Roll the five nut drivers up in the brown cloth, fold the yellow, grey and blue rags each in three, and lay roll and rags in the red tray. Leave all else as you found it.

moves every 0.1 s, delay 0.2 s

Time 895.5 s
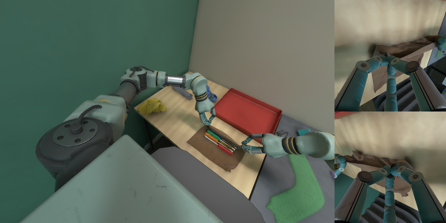C551 R596631304461584536511544411003t500493648i506506647m488505645e633573214 L559631338539585464587453483000t500502647i504491646m490498644e465574355

R497499495508483493500 L495499496507516492500
R497499495508483493500 L495499496507517492500
R497499495508483493500 L496499496507517493500
R497500495509483493500 L496499497508516493500
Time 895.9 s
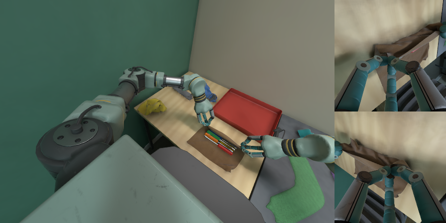C551 R595631303460584537534551421003t500493648i506506647m488504645e634573212 L557632337540584463576447462000t500502647i505492646m490498644e463574355

R497500495509483493500 L496499497508516492500
R497500495509483493500 L496500497507516492500
R496500495508483493500 L495501496507516492500
R495501495508483492500 L495501495507516493500
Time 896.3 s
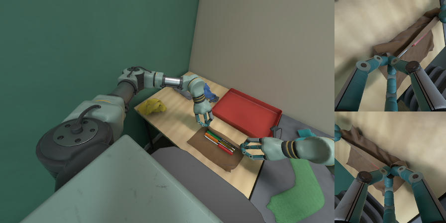C551 R594632301459583538554555436002t500493647i506507647m488504645e634573211 L556632335540584463561445443000t500502647i505492646m490498644e462574355

R495502494508484492500 L494502494508517493500
R495503494508484492500 L494503494508517492500
R495503493508484493500 L494503494508517492500
R495503494508484493500 L494503495508515493500
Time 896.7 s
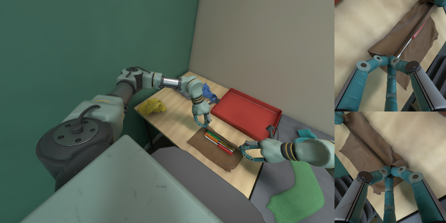C551 R593633300459583538570555455002t500494647i505507647m488504645e634573210 L555633334540583462543446427000t500502647i505492646m490498644e461574355

R495502494507486494500 L495502496507514494500
R497501496504491495500 L496501497505509496500
hold
R499499499501499499500
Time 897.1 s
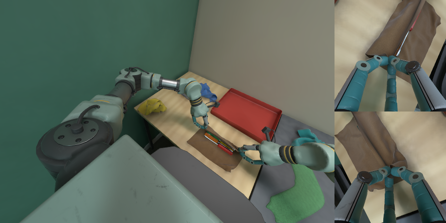C551 R591634298459583538582552475002t500494647i505507647m488504645e634573209 L553634332541583462522451416000t500502647i505492646m490498644e459574355

R499499499
hold
hold
R499500498500498499500 L498501498501502499500
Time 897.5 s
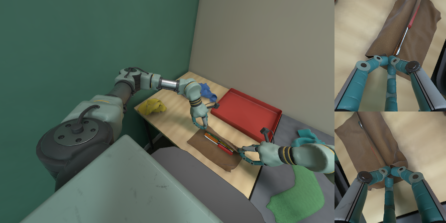C551 R591634298459583538584551479002t500494647i505507647m488504645e634573208 L553634332541583462518452414000t500502647i505492646m490498644e459574355

R498502497501497499500 L497502497501504498500
R497504496502496498500 L496504497502505498500
R497504495502496498500 L496504497503505498500
R497504495502496498500 L496504497503504498500
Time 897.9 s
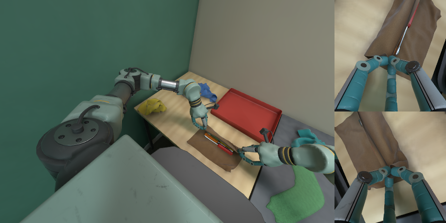C551 R590635297459583538585550482002t500494647i505507647m488504645e634573208 L552635332541583462515453413000t500502647i505492646m490498644e458575355

R497505496501497499500 L496505497502504498500
R497505496501498499500 L497505497
R498505497 L497505498
R499505497 L497505498
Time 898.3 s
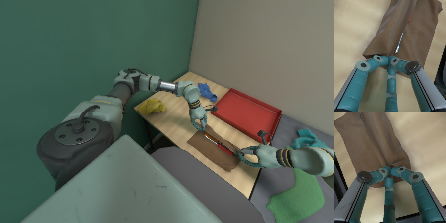C551 R589637296459583538586549487002t500494647i505507647m488504645e634574208 L551637331541583462509455411000t500502647i505492646m490498644e458576355

R499505497 L497504498
L498503498
hold
hold
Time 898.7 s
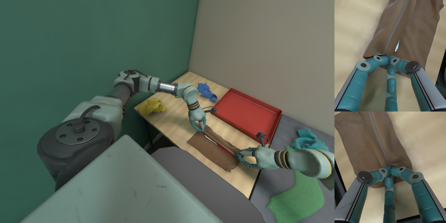C551 R589639295459583538587549487002t500494647i505507647m488504645e634575207 L550639330541583462509455411000t500502647i505491646m490498644e457577354

hold
hold
hold
hold
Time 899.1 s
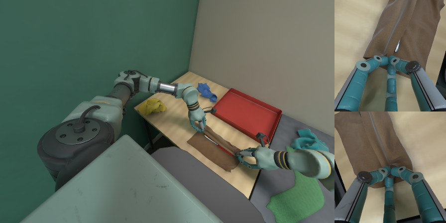C551 R589640295459583538586549487002t500494647i505507647m488504645e634576207 L550640330540583462509455411000t500502647i505491646m490498644e457577354

hold
Rt500506496i492492494m506499498 Lt500496497i495509495m505499498
Rt500495498i504498497m499503500 Lt500509499i505503498m498495500
Rt500487499i511503499m495506502 Lt500516500i512499500m493492502
Rt500486500i513504500m494506502 Lt500516500i513498501m492492503
Lt500513500i510496501
Rt500496501i505502501 Lt500505500i504498501m497498501
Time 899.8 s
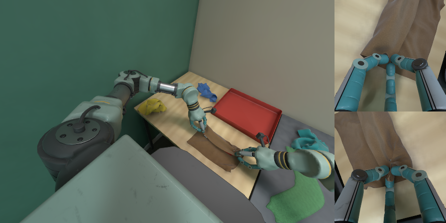C551 R589640295459583538587548487012t500486646i511507645m486508646e634576207 L550640330540583462509455411012t500513646i511493646m487493645e457577354

hold
Rt500501500
hold
hold
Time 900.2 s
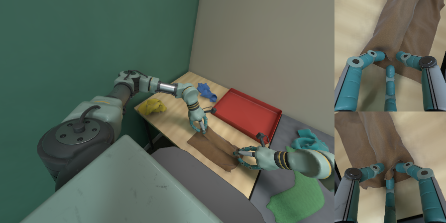C551 R589640295459583538587548487025t500480647i518510647m482510647e634575207 L550640330540583462509455411025t500521647i518490647m482490647e457577354

R499499499
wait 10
R501495498 L497495501
R502492496 L496492502
R504489495 L495489504
R504489495 L494489503
R504488495 L494488504
R504488494 L494488504
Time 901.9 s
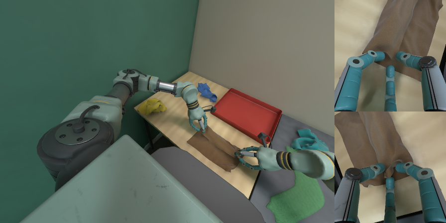C551 R590638294459583538587548487025t500480647i518510647m482510647e634574206 L549638331541583462509455411025t500521647i518490647m482490647e456576355

R504488494 L495488504
R504490495 L495490503
R502493497 L496493502
hold
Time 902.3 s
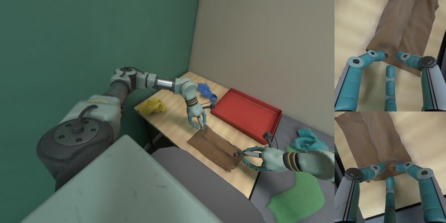C551 R592634292459583538587548487025t500480647i518510647m482510647e635572203 L548634333541583462509455411025t500521647i518490647m482490647e454574355

hold
hold
R496498498498501498500t500496500i503502500m497502500 L498498496501499502500t500504500i503498500m496498500
R493497495495502497500t500492500i506504500m493504500e501492510 L495498492503497505500t500507500i506496500m493496500
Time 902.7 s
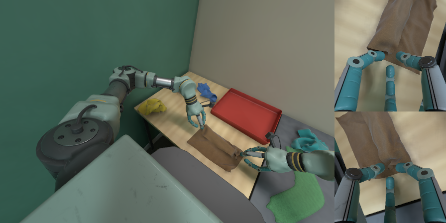C551 R593633292459583538587548487025t500480647i518510647m482510647e635571202 L547633334540583462509455411025t500521647i518490647m482490647e453573355

R487496492492504494500t500493500 L491497486505494509500
R484496490490505492500 L487496483507492512500
R480496489488506491500 L486495481507491513500
R480496488487506490500 L485496480508490514500
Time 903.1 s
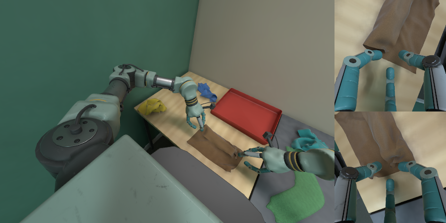C551 R590632290464587534588543482038t500473647i523513647m477513647e635569204 L545632331536587467516459410038t500527647i523486647m477487647e453571356

R480498488487507490500 L486498480508490514500
R481499489487507490500 L487501479508490514500
R480503490487507490500 L488503479509490514500
R480505491487507489500 L489506478510490514500
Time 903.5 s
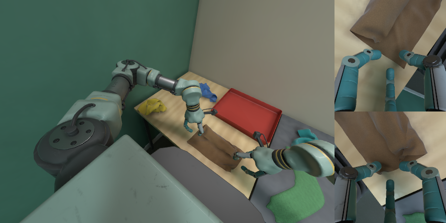C551 R584632286478595522591529469040t500472647i524514647m476514647e635564214 L539632324524595480533472410040t500528647i524486647m476486647e458567357

R480507492488507488500 L490508479510491513500
R482507492489507489500 L490509480510491512500
R485506494491505491500 L492507483508493510500
R489504495493504493500 L494505487506495508500
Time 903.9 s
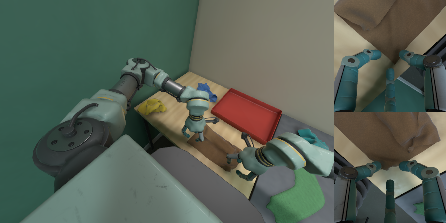C551 R577634282492599508590511457040t500472647i524514647m476514647e632562228 L535635317509599493547490412040t500528647i524486647m476486647e469565357

R494502497
R497500498 L498500496502499502500
hold
hold
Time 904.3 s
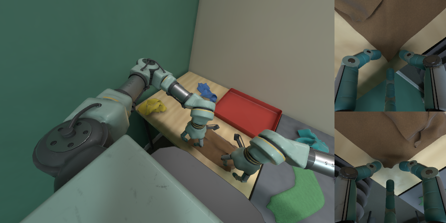C551 R574636281500600501588500453040t500472647i524514647m476514647e628561238 L533637314500600500553500415040t500528647i524486647m476486647e478565356

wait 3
L500499499
L500500499
hold
hold
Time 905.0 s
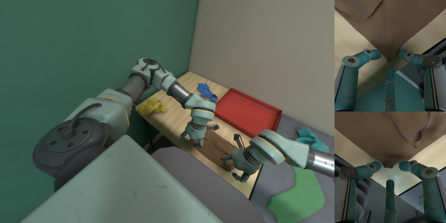C551 R574636281500600500588500453040t500472647i524514647m476514647e627561238 L533637314500600501553501415040t500528647i524486647m476486647e479564356

hold
R499503499 L499502499
R499507499 L498506500
R499511498 L498509501
R500512499 L498510501
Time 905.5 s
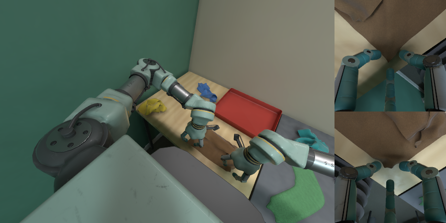C551 R574636281500600501588500453040t500472647i524514647m476514647e627561238 L533637314500600501553501415040t500528647i524486647m476486647e479565356

R500512499500500500500 L498510501
R499512499 L498511501
R499511498 L499510500
R499510499 L499509499
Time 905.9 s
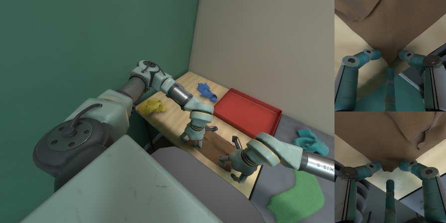C551 R574641280500600500588500453040t500472647i524514647m476514647e627564238 L533641314500600501553501415040t500528647i524486647m476486647e478567355

R500506499
hold
Ri501500500
hold
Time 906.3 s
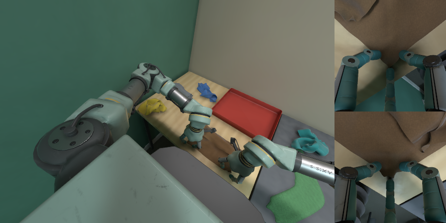C551 R574644280500600500588500453039t500472647i523514646m476514647e627567238 L533644314500600501553501415040t500528646i524486647m476486647e478569355

hold
R499501499t500505500i497497500m504498500 L500500499t500495500i496503500m505503500
R499501500 L501500499
R499501501t500505500i496498500m504498500 L502500499i496503500
R499501501t500505500i496498500m504497500 L502500499t500495500i495503500m505503500
Rt500505500i496498500m504497500 L502500499t500495500m505503500
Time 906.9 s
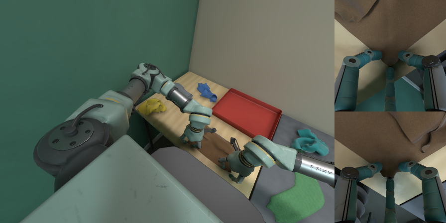C550 R571641283500600501588500452034t500475647i522513646m478513647e623564240 L530641317500600501552501415034t500525647i521487647m478488647e476566358

R499501500t500505500m504497500 L502500499t500495500i496503500m505503500
R500501500t500505500i496498500m505498500 L502500499t500495500i495503500m505503500
R500501501t500500499i496498500m505498500 Lt500494500m505503500
Rt500499500m505498500 L502501499t500494500i495503500m505503500
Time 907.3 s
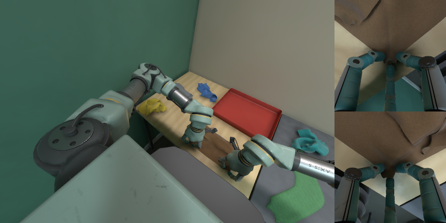C550 R570641283500600501588501452025t500479647i518511646m482510647e623564240 L531641317500600501552500415024t500521647i517490647m484491647e477566358

R500501501i496497500m505497500 Lt500498500i495503500m505503500
Rm504497500 Li495503500m505503500
Ri497497500m505497500 Li495503500m505503500
Ri496497500m505497500 Lt500501500i495503500m506503500
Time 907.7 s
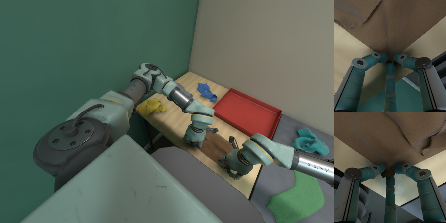C550 R570641284500600501588501452018t500479647i514509646m487508647e623564241 L532641316501600500552500415012t500516647i512493647m489494647e478566358

R500501499m505497500 Li495503499m506503499
Ri496498500m505497500 L500501499i494503499m507503499
Ri496498500m505497500 Li497500499m508503499
Ri495498500m506497499 Lt500495498i493503496m507503496
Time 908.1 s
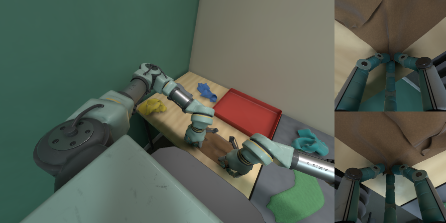C550 R570641284500600500588500452011t500480647i510506647m492504647e623564241 L532641316500600501552500415007t500517647i509496648m492497648e478566358

Ri494497500m507497499 L500502499499500500500t500491496i487506492m512506492
Rt500505498i494498497m507497496 Lt500488495i482508490m516508489
Rt500509497i489495494m512494493 Lt500491496i483507491
Rt500513495i485492490m517492489
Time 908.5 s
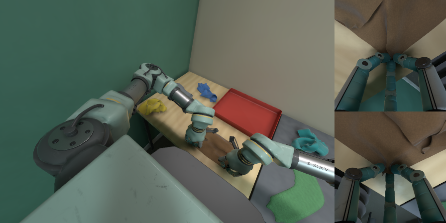C550 R570640284500600500588500452010t500479647i510504648m493503649e623563241 L532641317500600501552501415004t500514646i509498647m494499648e478566358

hold
Ri484494491
hold
hold
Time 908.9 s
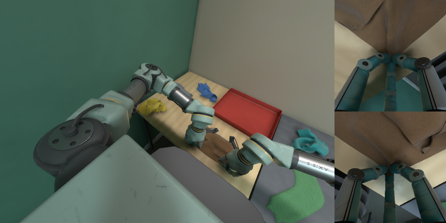C550 R570641284500600500588500452005t500485645i510501647m494502647e623564241 L532641316500600500552500415003t500513646i509498647m494499647e478566358

R499502500
R498501500 L500500498
R498501501
R498501501
R498501501 L500500498
R497500501
L501500497
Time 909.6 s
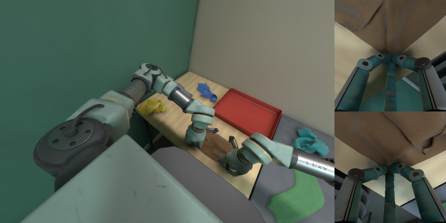C550 R570641284500600500588500452005t500486645i510501647m494502647e622564242 L532641316500600500552500415003t500513646i509498647m494499647e478566358

hold
R498500500 L501499498
hold
hold
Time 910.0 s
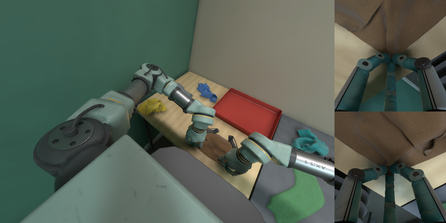C551 R572644283500600500588500453005t500486645i510501647m494502647e625567241 L535644313500600500553500415003t500513646i509498647m494499647e481569355

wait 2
R500497499 L499497499
R501495499 L499494500
R502492499500501501500 L500492501500499500500
R502491499501502501500 L500491501499498499500
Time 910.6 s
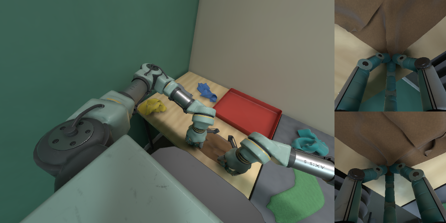C551 R572644283500600500588500453005t500486645i510501647m494502647e625567241 L536644313500600500553500415003t500513646i509498648m494499647e481569354

R503491500502505503500 L501491502498495497500
R503492500504509504500 L501491503496491496500
R504493500504511506500 L501492504495489495500
R503494500505511506500 L501493503495489495500
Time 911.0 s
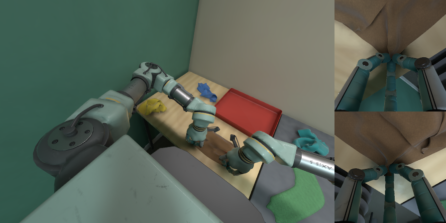C551 R573641283499600501587502451004t500486645i510500647m494502647e626566239 L536641314501600499555498416003t500513646i509498648m494499647e480568355

R502495500 L501495502496493496500
hold
hold
hold
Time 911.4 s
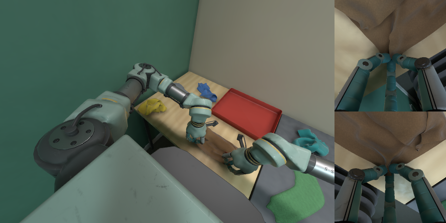C551 R574639284492599507580510441004t500486645i510500647m494502647e629568233 L537639315508600494565490424003t500513646i508498648m494499647e473570356

hold
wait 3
R502497501501506503500 L501496501498494499500
R504494502502511505500 L503493503495489498500
R506492503504516508500 L504490505493484496500
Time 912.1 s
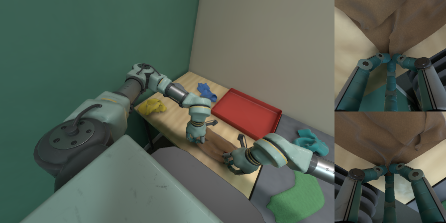C551 R574639284492599507580511440004t500486645i510500647m494502647e629568233 L537639315508599493565489425003t500513646i508498648m494499647e473570356

R505491503504518508500 L504489506492483496500
R505491503504519509500 L504489506491482496500
R505492503503519509500 L504490506491481496500
R505493503502519510500 L504492505490481497500
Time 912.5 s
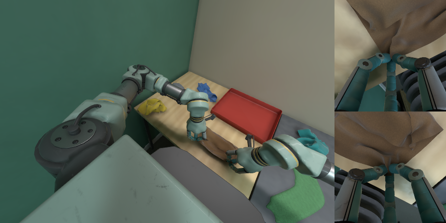C551 R576637285485598513565520427004t500486645i510500647m494502647e631570227 L538636317514598486578480440003t500513646i508498648m494499647e468571356

R505494503501519510500 L504494505490481498500
R504495503500519510500 L504494505490481499500
R504495503500519510500 L503494505490481500500
R504495502500519511500 L503494504490481499500
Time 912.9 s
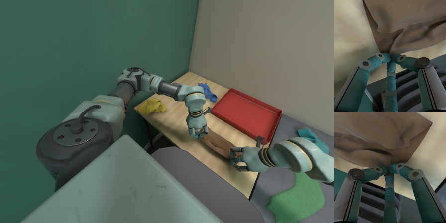C551 R578635287477595520543528414004t500486645i510499646m494502647e632573219 L540633319522595479588472463002t500513646i508498648m494499647e462574355

R504495502500519510500 L504495504490481499500
R504496502500519510500 L503495504490481499500
R504496503500519510500 L504495505490481500500
R504496503498519510500 L503496504490480502500
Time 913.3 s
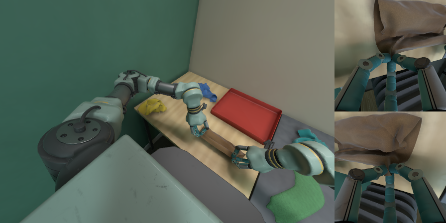C551 R579633288471592526517532407004t500486645i510499646m494502647e632577213 L542632321528592473594468489002t500513646i508498648m494499647e458577354

R504497502496519509500 L504497504490481503500
R503498502495519509500 L503497504490481504500
R503498503494519509500 L503497504490481505500
R503498503494519509500 L503497504491481506500
